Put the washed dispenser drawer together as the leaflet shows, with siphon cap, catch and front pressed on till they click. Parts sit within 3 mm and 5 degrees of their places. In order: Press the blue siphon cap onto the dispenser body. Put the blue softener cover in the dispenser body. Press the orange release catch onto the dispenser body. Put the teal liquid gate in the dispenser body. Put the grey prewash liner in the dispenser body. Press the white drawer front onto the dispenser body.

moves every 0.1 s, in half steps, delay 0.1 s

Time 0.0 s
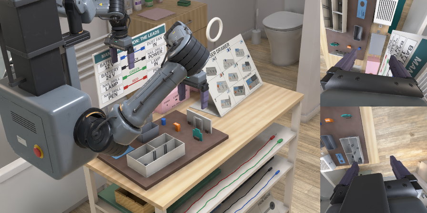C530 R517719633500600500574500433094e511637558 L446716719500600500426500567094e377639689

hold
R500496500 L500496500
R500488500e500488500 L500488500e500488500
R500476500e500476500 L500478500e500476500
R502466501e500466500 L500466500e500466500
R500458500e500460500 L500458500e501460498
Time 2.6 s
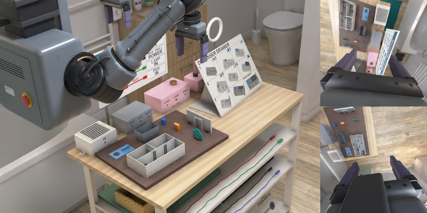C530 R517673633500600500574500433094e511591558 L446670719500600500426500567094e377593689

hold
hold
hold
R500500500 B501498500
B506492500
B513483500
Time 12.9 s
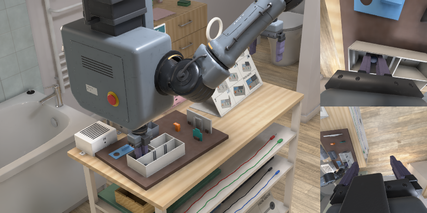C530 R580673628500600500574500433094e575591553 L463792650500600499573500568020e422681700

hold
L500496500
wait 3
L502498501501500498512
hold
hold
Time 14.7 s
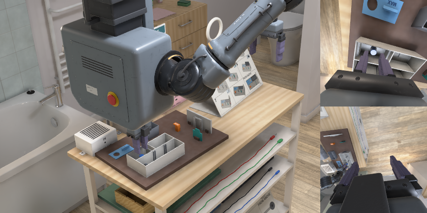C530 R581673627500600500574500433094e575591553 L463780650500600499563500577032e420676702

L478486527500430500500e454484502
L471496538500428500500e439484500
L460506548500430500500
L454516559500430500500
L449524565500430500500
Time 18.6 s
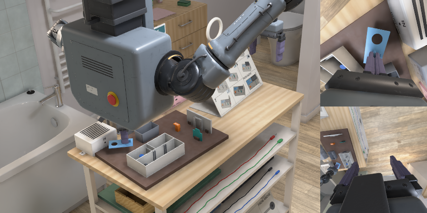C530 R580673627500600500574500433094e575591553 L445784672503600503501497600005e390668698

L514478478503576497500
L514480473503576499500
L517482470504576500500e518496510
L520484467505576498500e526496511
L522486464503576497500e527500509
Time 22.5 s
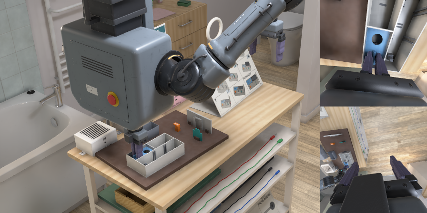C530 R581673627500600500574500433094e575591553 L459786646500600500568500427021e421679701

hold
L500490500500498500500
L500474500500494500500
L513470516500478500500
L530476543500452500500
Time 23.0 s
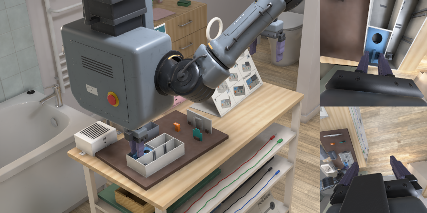C530 R581673627500600500574500433094e575591553 L459782647500600500571500430029e420678701

L548484570500442500500e501474507
L560492588500446500500
L569496599500448500500
L569498599500442500500
L569500599500436500500
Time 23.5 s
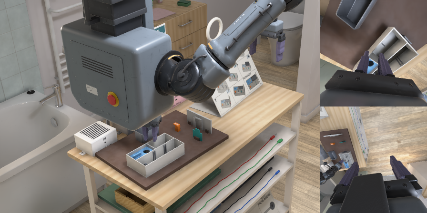C530 R580673627500600500574500433094e575591553 L475779669500600500597500475029e420672703

L568500601500434500500e535496500
L571500599500438500500e544496499
L573502600502444501500
L566508595502446501500
L559514586500442500500
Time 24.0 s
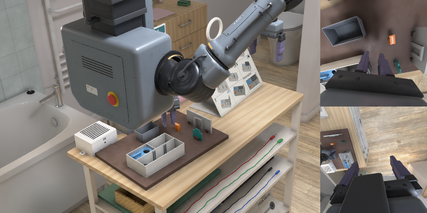C530 R581673627500600500574500433094e575591553 L494780697500600500594501534029e430671703

L543520564501444498500
L523522534503456499500
L506518511502472501500
L502506505
hold
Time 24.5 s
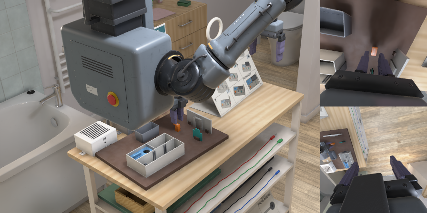C530 R581673627500600500574500433094e575591553 L502784708500600500573501568029e440677699

hold
hold
hold
L500520500
L500538500
L499542497
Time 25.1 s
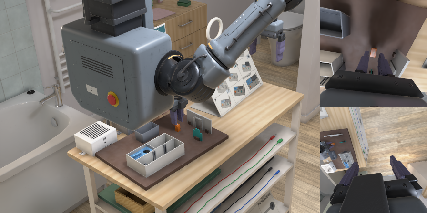C530 R581673628500600500574500433094e575591553 L502787709500600500573500568029e440677699

L500534500
L500520500
hold
L500500500
hold
L500500500500500500471
hold
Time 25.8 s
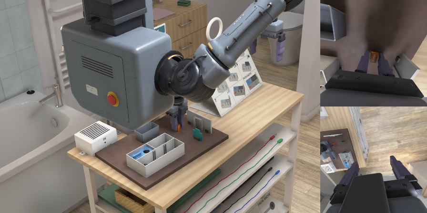C530 R581673627500600500574500433094e575591553 L502793708500600500573500568029e443681697

hold
hold
hold
hold
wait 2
L500496500
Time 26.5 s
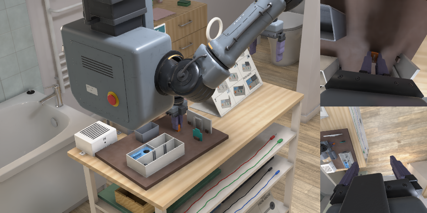C530 R581673627500600500574500433094e575591553 L502793708500600500573500568017e443681697

L501482498500506500500
L499462497500514500500
L491438485500532500500e479454524
L484424465500552500500
L470436437500560500500
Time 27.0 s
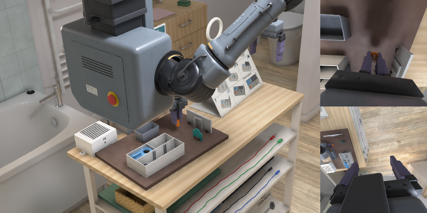C530 R581673628500600500574500433094e575591553 L501782706500600501585500553017e439676700

L459456413499562502500
L451476399499558502500
L451492395497554501500
L449502394497552501500
L451502395500552500500e496506498
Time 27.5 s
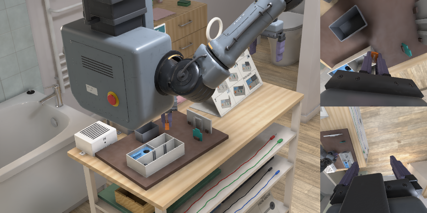C530 R580673627500600500574500433094e575591553 L489774680500600500600500500017e429669704

L451502395500552500500e507504499
L453502395500550500500
L451502395499546502500
L451502395499540502500
L454506403500540500500
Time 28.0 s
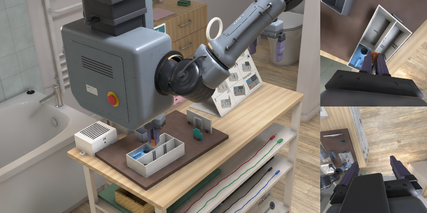C530 R580673627500600500574500433094e575591553 L475774651500600501589500454017e431673702

L460508414500542500500
L475508442499538502500
L486508470499530502500
L493506491498516499500
hold
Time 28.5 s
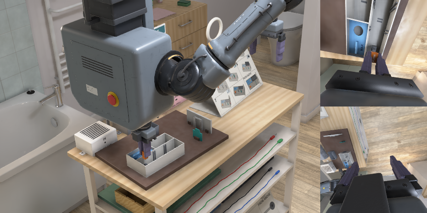C530 R581673627500600500574500433094e575591553 L468776634500600501569501428017e440680698

L500500500500500500500
hold
hold
L502514501e503502499
L502526501
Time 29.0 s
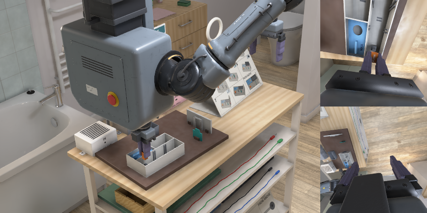C530 R580673627500600500574500433094e575591553 L468777634500600500569500427017e440681698

L500526500
L498522499
L500518500
L502514501
L500508500
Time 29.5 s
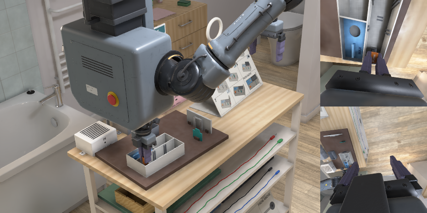C530 R581673627500600500574500433094e575591553 L468783634500600500569500427017e439683697

hold
hold
hold
L500510500
L500522500
L500528500
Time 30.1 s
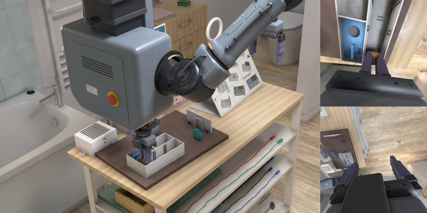C530 R581673628500600500574500433094e575591553 L468785634500600500569500427017e439684696

L500526500500502500500
L500520500
L500516500
L500506500500500500500
L500496500
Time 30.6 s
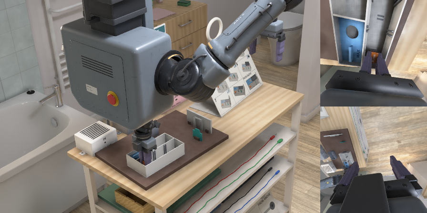C530 R580673628500600500574500433094e575591553 L468788634500600500568500427017e438686696

L500494500
hold
hold
hold
L499498502500500500511
hold
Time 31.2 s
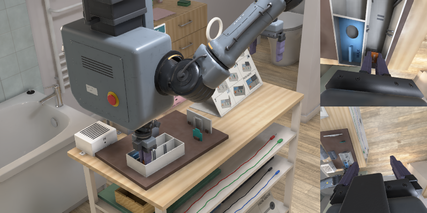C530 R581673627500600500574500433094e575591553 L468787634500600499568500427017e438685696

hold
hold
L501490498
L501474498
L508466508500486500500
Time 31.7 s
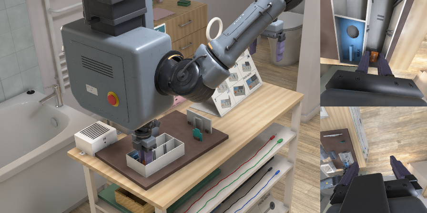C530 R580673627500600500574500433094e575591553 L468786634500600499568500427028e438685696

L519470521502462501500
L540480539502450501500
L562488559500448500500e502474512
L575490575500448500500e506472511
L581494580500448500500e510478507
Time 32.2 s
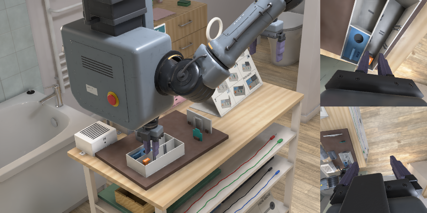C530 R580673627500600500574500433094e575591553 L476779643500600500589500454028e438680699

L582496578500448500500
L580498577500444500500
L580498577500440500500
L580496577500438500500
L582496578503444499500
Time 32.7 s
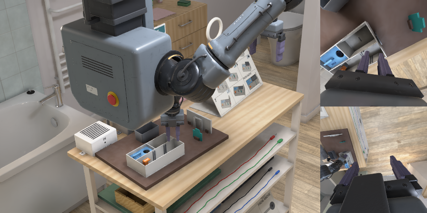C530 R580673627500600500574500433094e575591553 L499778665500600499600500506028e442676699

L580498577503452499500
L575502573500456500500
L570504566500452500500
L551506548501454498500
L526508526503462499500e523502488
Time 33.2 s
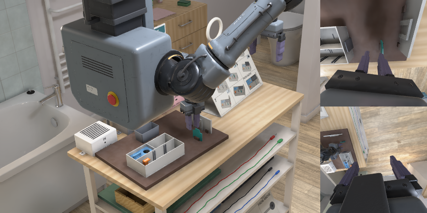C530 R581673628500600500574500433094e575591553 L520778685499600499585501553028e455677694

L506506511502474501500
L503502503
hold
hold
hold
hold
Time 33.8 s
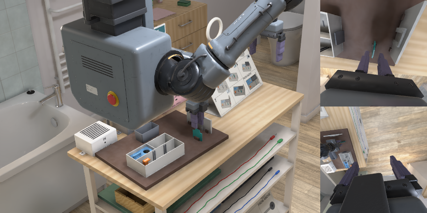C530 R581673627500600500574500433094e575591553 L524779689500600500573500569028e458678692

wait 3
L498518499500500500493
L498536499500502500500
L498540499
L500532500
L500518500
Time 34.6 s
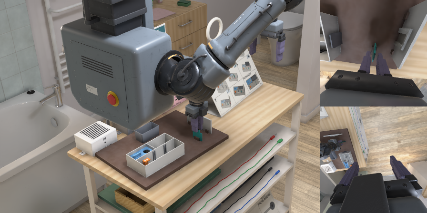C530 R581673627500600500574500433094e575591553 L523785689499600500573500568021e459681690

L500506500
hold
hold
L500500500500500500480
hold
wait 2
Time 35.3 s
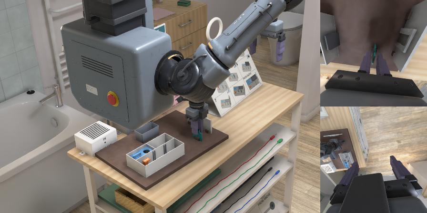C530 R581673627500600500574500433094e575591553 L523788689500600500573500568021e460682689

hold
hold
L500496500
L500480500
L496462498
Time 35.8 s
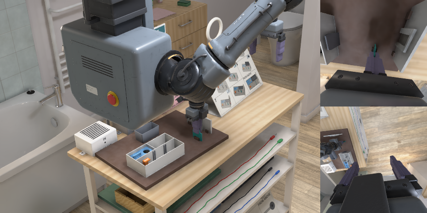C530 R581673627500600500574500433094e575591553 L523787689500600500574500568003e460682689

L483448484
L465442464
L445448444
L429460431e449478528
L421472421e457472525
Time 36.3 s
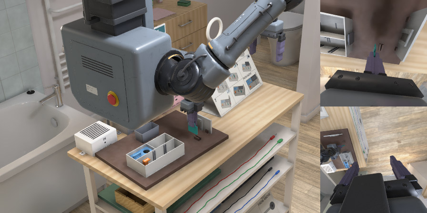C530 R581673628500600500574500433094e575591553 L516774682500600500574500568003e450677696

L419480420e469466522
L423488424e477480514
L431494432e478500506
L450508449
L470518468
